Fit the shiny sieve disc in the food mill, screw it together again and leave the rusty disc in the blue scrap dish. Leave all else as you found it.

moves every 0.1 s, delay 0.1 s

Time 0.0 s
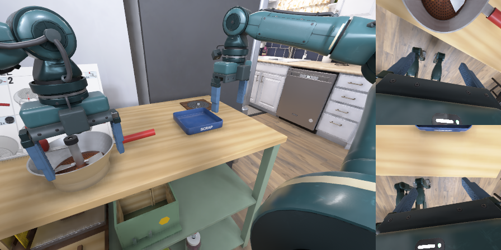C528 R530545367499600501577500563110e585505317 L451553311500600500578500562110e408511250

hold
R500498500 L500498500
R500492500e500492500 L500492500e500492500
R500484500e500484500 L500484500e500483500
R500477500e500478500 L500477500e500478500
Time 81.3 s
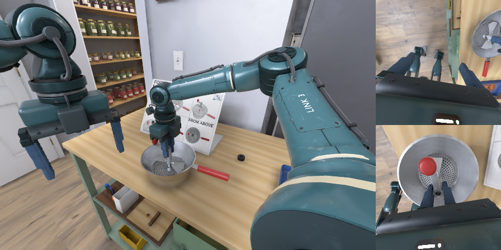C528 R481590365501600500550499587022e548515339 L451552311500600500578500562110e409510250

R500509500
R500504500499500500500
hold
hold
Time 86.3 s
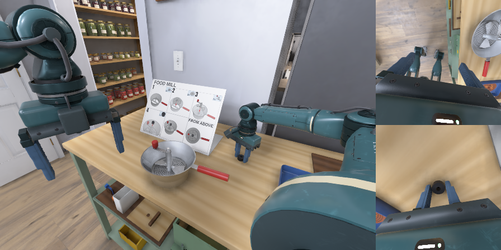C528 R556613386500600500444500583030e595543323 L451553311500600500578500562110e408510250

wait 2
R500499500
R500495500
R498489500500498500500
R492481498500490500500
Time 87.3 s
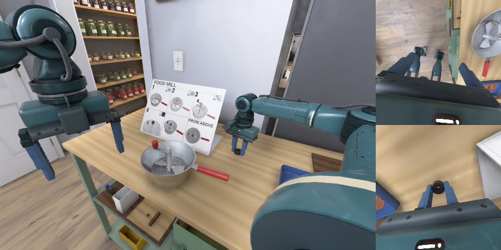C528 R549602384500600501425499566029e594540324 L451553311500600500578500562110e408510250

R449476485499467500500
R448477486500466501500
R448477486500465501500
R448477486499464500500
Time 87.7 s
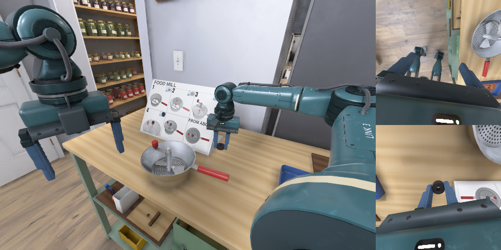C528 R528591378500600500403500524029e585531330 L451553311500600500578500562110e408510250

R449477485499465500500
R447477485499465501500
R448477486500466501500
R449479487500467501500
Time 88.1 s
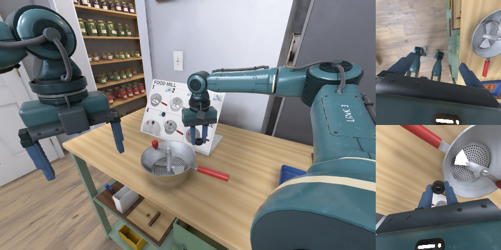C528 R506581372501600500404500472029e570520335 L451553311500600500578500562110e409510250

R452483487500470501500
R459494489499472501500
R469506492500475500500
R484514496500485500500
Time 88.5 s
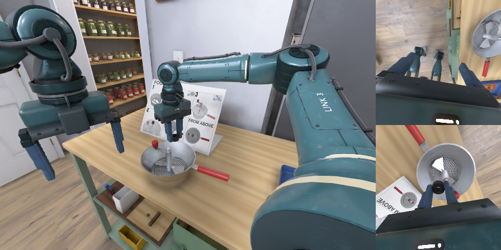C528 R486575366500600500426500432029e554514338 L451553311500600500578500562110e409510250

R495515498
R500510500
R501504501e502505502
hold
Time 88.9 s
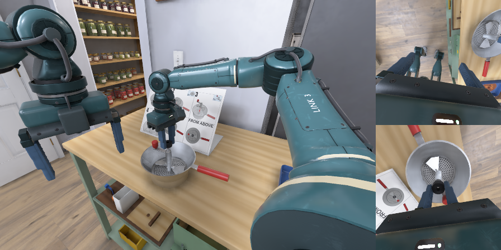C528 R481580365500600500436500423029e550515339 L451553311500600500578500562110e408510250

hold
hold
R500500500
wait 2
R500501500
R500503500
R500505500
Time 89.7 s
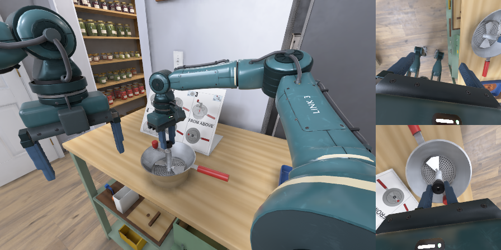C528 R481580365500600500436500423029e551516339 L451553311500600500578500562110e408511250

R500505500
R500504500
R500504500
R500505500
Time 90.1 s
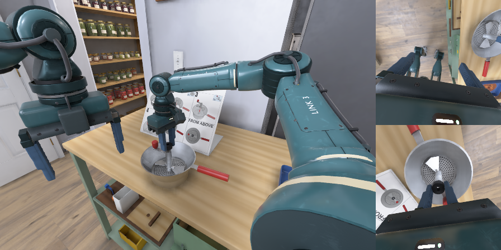C528 R481582365500600500436500423029e551517340 L451553311500600500578500562110e408511250

R500505500
R501504500
R501503500
hold
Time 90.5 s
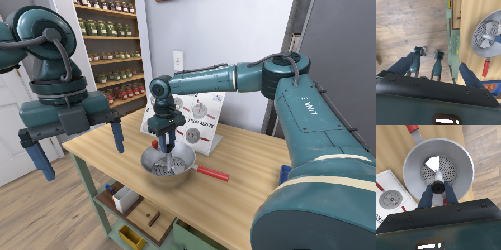C528 R481584365500600500436500423029e550518340 L451553311500600500578500562110e408511250

hold
R500501500500506500500
R500502500500517500500
R500501500500529500500
